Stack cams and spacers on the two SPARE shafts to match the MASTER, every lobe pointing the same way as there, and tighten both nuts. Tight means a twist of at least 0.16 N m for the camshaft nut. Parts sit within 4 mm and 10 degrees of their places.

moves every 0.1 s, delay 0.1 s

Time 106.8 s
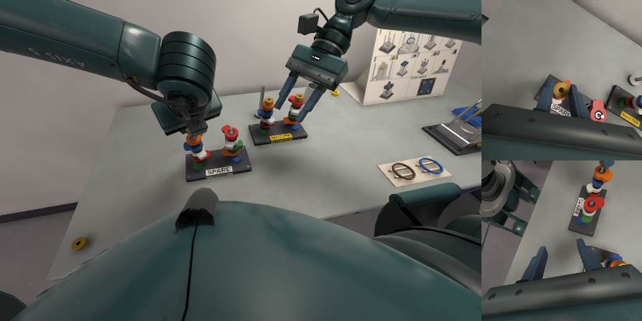C554 R525566326457582462434500575054e606519297 L466572321470582549585500553026e412501282 E489553

L500505500
L500505500
L500505500
L500503500
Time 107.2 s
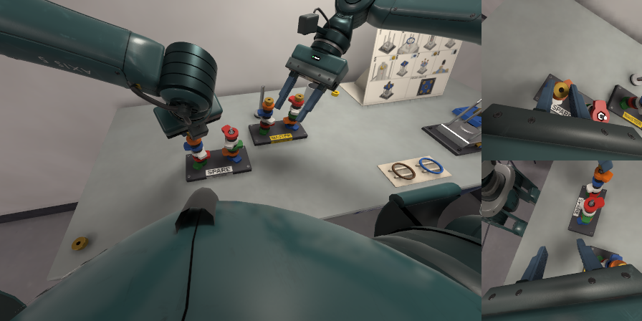C554 R525566326457582462434500575054e606519297 L466575321470582549585500552026e413502283 E489553

L500502501
L500502501
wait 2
L500500500
hold
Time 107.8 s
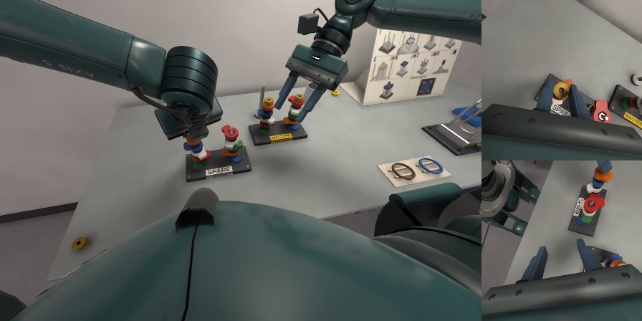C554 R525566326457582462434500575054e606519297 L466575321470582549585500552026e413503284 E489553

hold
hold
L500500501500500500519
hold
hold
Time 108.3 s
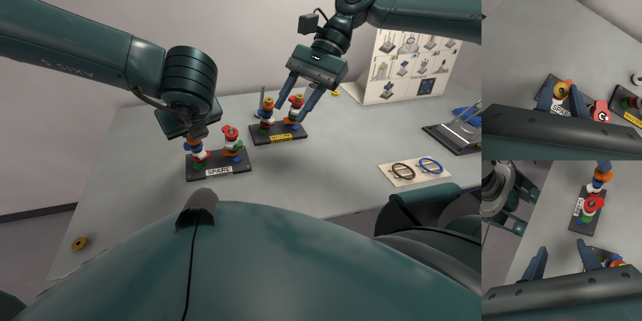C554 R525566326457582462434500575054e606519297 L466575321470582549585500552026e413503283 E489553

hold
hold
hold
L500501500497495498500
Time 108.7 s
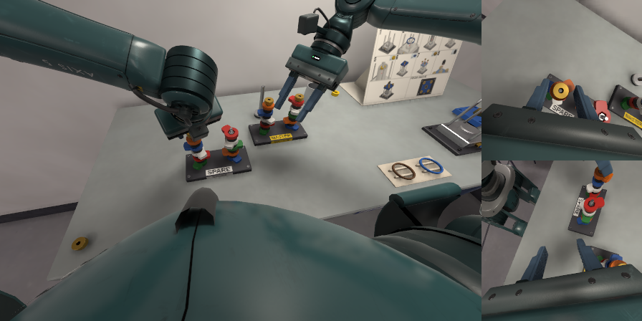C554 R525566326457582462434500575054e606519297 L466575321470582549585500552045e413503283 E489553

L499502500491482493500
L498503499487471488500
L498503498486466485500
L499502498487465482500
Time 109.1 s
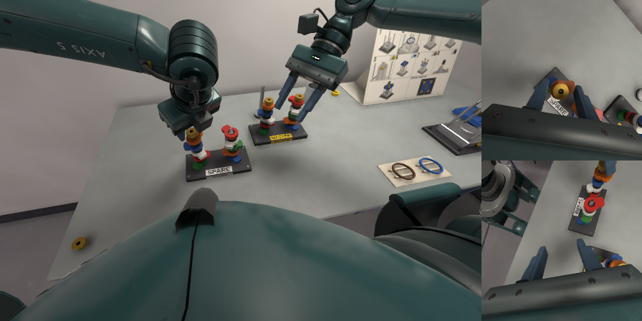C554 R525566326457582462434500575054e606519297 L465576321469591528565499576045e413505285 E489553

L501501497489464480500
L502501498492465480500
L503500499495469481500e478509492
L502500499497476485500
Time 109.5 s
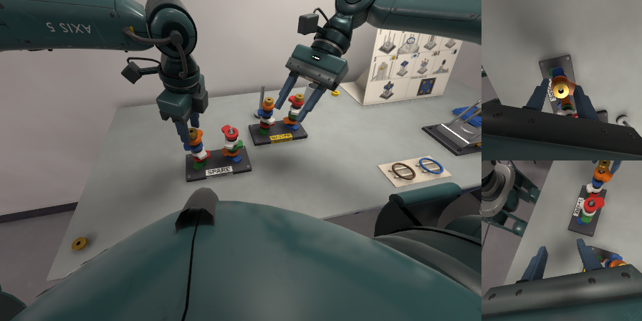C554 R525566326457582462434500575054e606519297 L466576320490599502518500598045e406512285 E489553

L501500500499488492500
hold
hold
hold
hold
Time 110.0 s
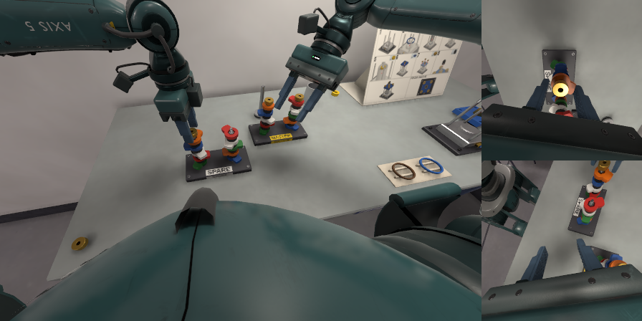C554 R525566326457582462434500575054e606519297 L467576320500600500502500600045e401513283 E489553

hold
L500501499
L499501499
hold
hold
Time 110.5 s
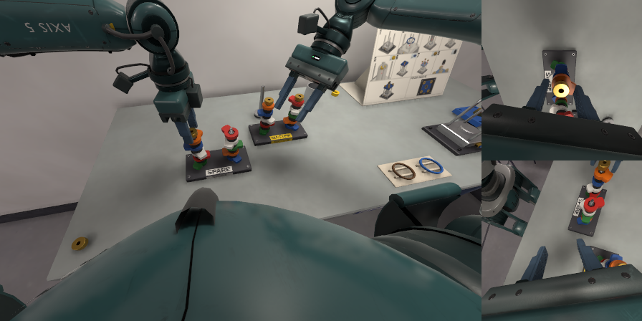C554 R525566326457582462434500575054e606519297 L466576320500600500502500600045e401513283 E489553

hold
L502499500
L503499500500500500460
L502499500500500500460
L500500500500500500460
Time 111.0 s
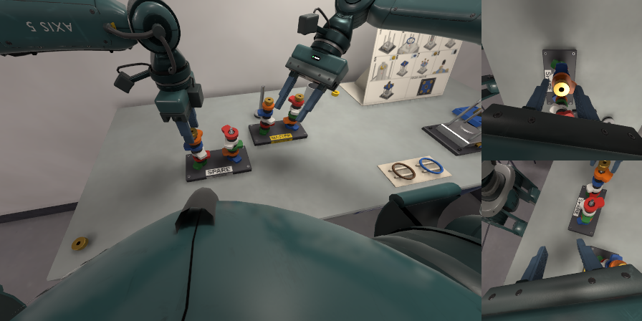C554 R525566326457582462434500575054e606518297 L467576320500600500502500600045e401513283 E489553

L500500500
hold
hold
L500500500500500500462
hold
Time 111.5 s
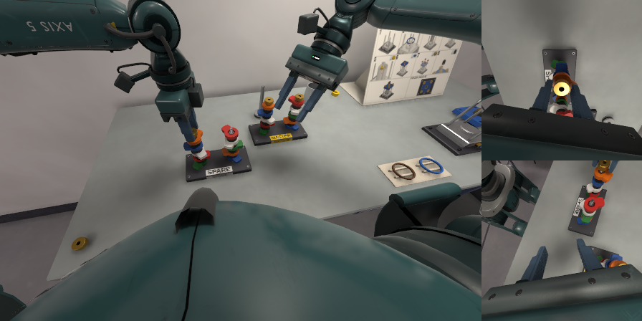C554 R525566326457582462434500575054e606518297 L467576320500600500502500600029e402513283 E489553

hold
hold
L500500500500503500500
L500501500500523500500
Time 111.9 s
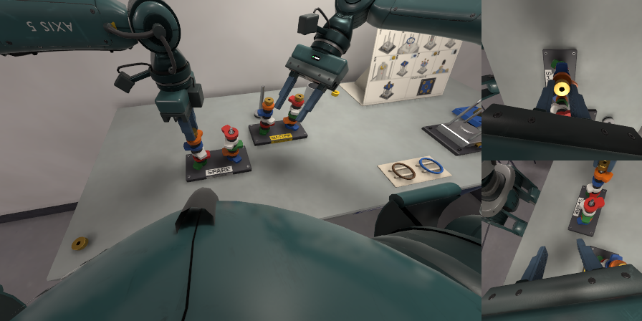C554 R525566326457582462434500575054e606519297 L467576319500600500503500600026e402513283 E489553

L500501500500545500500
L500502500501555500500
L500502500501556501500
L500502501501557501500
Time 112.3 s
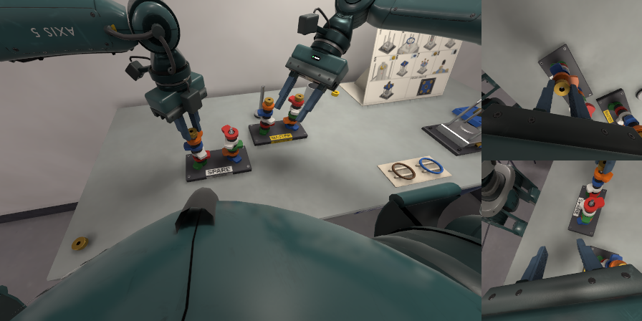C554 R525566326457582462434500575054e606519297 L467576319500600500562500578026e401517284 E489553

L500502501500556500500
L500502501500556500500e499505501
L500502501501556500500
L500502501501557500500
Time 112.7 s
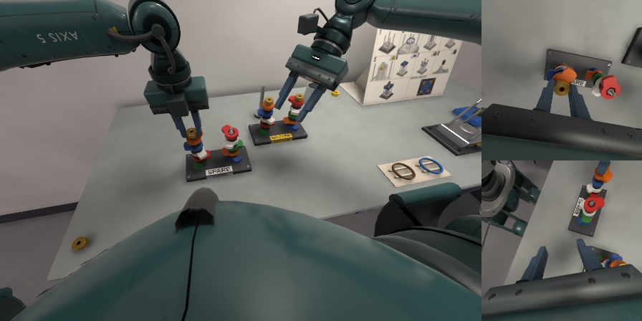C554 R525566326457582462434500575054e606519297 L467576319500600500600500506026e400520285 E489553

L500502501501557500500
L501502501501557501500
L501502501501557501500
L501502501500557500500
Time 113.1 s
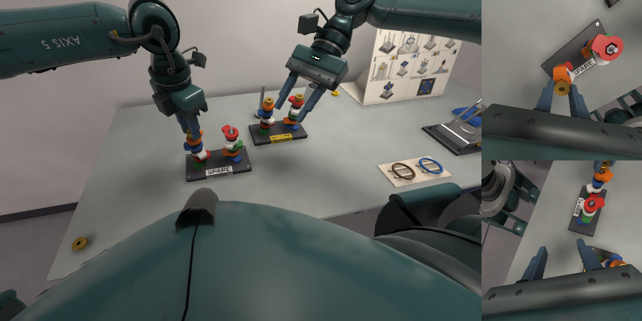C554 R525566326457582462434500575054e606519297 L467576319500600500570500429026e400523285 E489553

L501502501500557500500
L501502500500556500500
L501502500500557500500
L501502500500557500500e500504501
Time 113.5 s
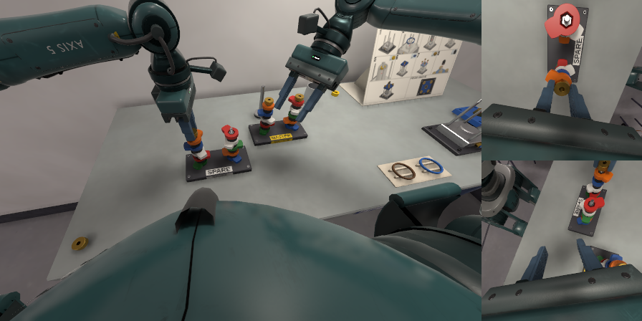C554 R525566326457582462434500575054e606519297 L467576320500600500493500400026e400527286 E489553

L501502500501556500500
L501502500501557500500
L501502500500557500500
L501502499500557501500
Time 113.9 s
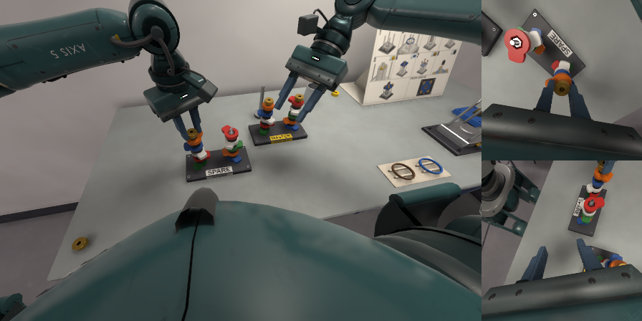C554 R525566326457582462434500575054e606519297 L467577320500600500421500439026e400529286 E489553

L501502499500556501500
L500502499500557500500
L500502499500557500500
L500502499500557501500
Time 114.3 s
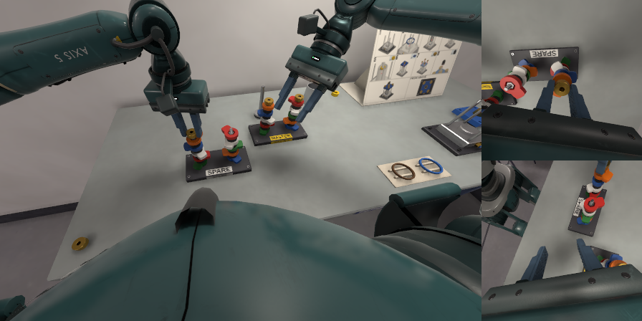C554 R525566326457582462434500575054e606519297 L467577320500600500402500518026e400531287 E489553

L500502499500553501500
L500502499500536501500e500500500
L500502499500518500514
L500502499500506500510
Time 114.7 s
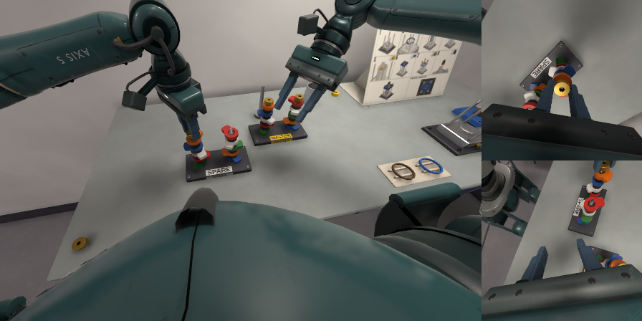C554 R525566326457582462434500575054e606519297 L467577320500600500432500573026e400533287 E489553

hold
L500500500500500501500
L500499500500496500500
L500499501500476500500
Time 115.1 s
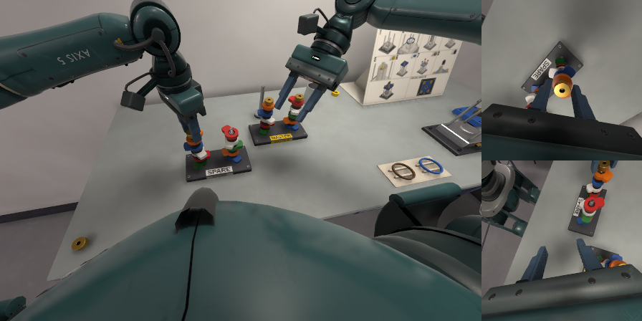C554 R525566326457582462434500575054e606519297 L467577319500600500434500575036e400533287 E489553

L499500500500454500500
L500500500499443500500
L500500500499441499500
L500500500500441499500e498494498
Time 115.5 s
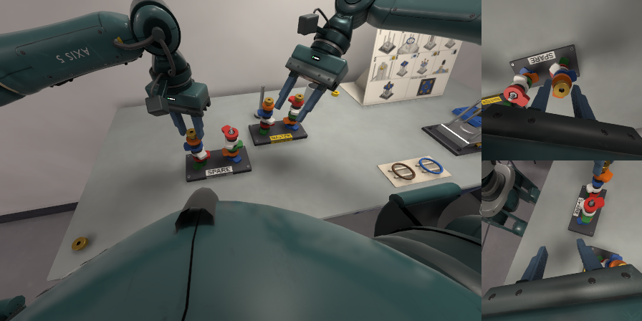C554 R525566326457582462434500575054e606519297 L467577320500600500401500516036e400532287 E489553

L500500500500441500500
L500500500500440500500
L500500500500440499500
L500500500500441499500e499493498
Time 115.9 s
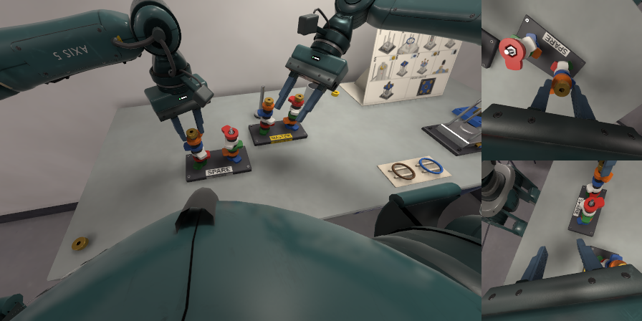C554 R525566326457582462434500575054e606519297 L467577320500600500425500434036e400529286 E489553

L500500500499441499500
L501499500499440499500
L500500500500440500500
L500500500500441500500
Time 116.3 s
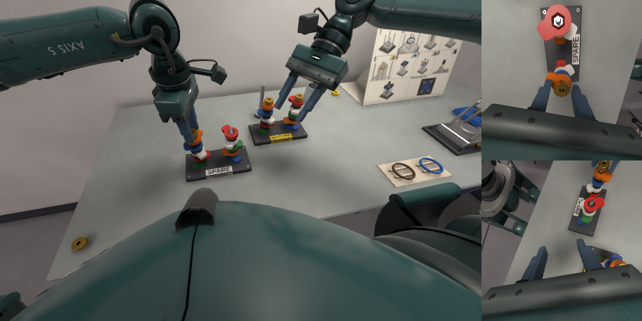C554 R525566326457582462434500575054e606518297 L467577320500600500504500400036e400527286 E489553

L500500500500441499500e500491498
L500500500500441499500
L500499500499441500500
L500500500499441500500
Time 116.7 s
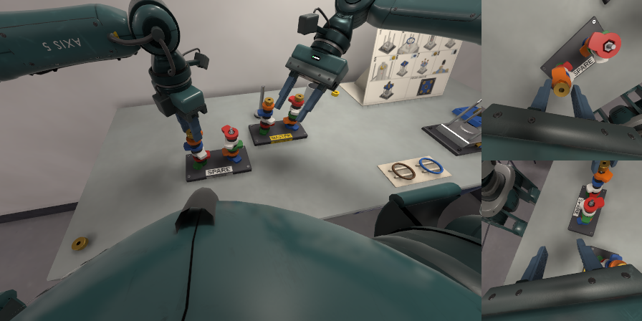C554 R525566326457582462434500575054e606519297 L467577319500600500580500439036e400524285 E489553

L500500500500440500500
L500500500500441500500e501490498
L500500500500441499500
L500499500500441499500
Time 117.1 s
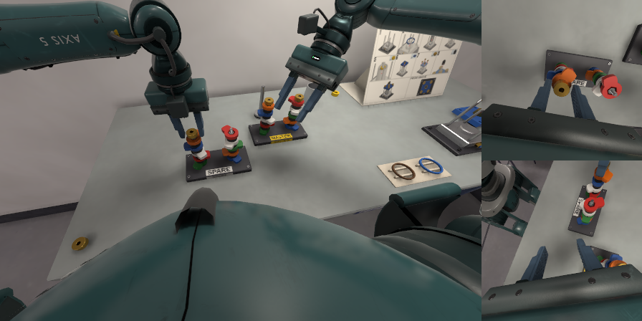C554 R525566326457582462434500575054e606519297 L467577320500600500597500523036e400521285 E489553

L500500500499440499500
L500500500499441500500
L500500500500441500500e504487497
L501499500500441500500
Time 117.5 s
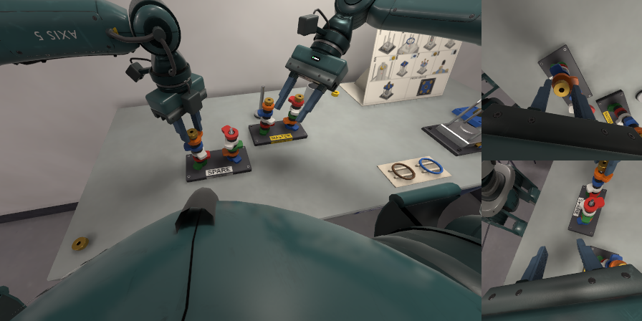C554 R525566326457582462434500575054e606519297 L467577320500600500543500590036e401517284 E489553

L500499500500445499463
L500500500500465499500
hold
hold
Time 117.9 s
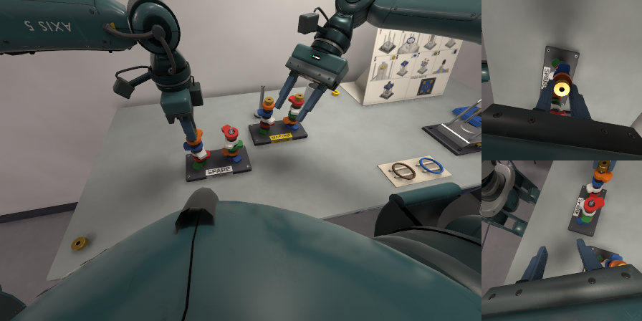C554 R525566326457582462434500575054e606518297 L467576320500600500480500598027e402513283 E489553

hold
hold
L500500500500524500500
L500500500500549501500
L500500500500558501500
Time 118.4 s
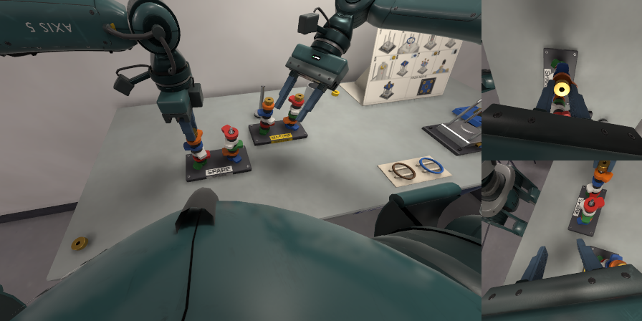C554 R525566326457582462434500575054e606518297 L467576319500600500505500600026e401513283 E489553

L500500500500559501500
L500500500500559500500
L500500500500558500500
L500500500501559500500e498506501
